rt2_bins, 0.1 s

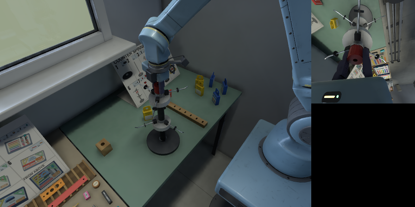R 478 122 332, 0 0 -100, -98 19 0, 31. Base. Camera 126 475 738, 54 -49 -69, -73 -68 -8

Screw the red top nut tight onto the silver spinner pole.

0 129 131 128 128 128 86 156 128 128 128
